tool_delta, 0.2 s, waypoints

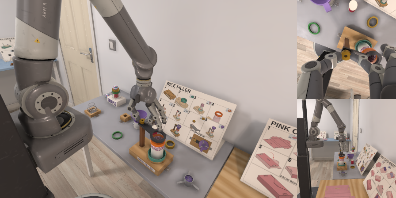R -13 445 600, -1 100 0, 93 1 -36, 21, tips 0 -25 175, 30 95 176, 0 19 177, -30 95 176. Camera 654, 2 49 87, 100 -3 0

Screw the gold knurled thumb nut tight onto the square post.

R499500500499500549485t500508497i500500500m500488495r500500500
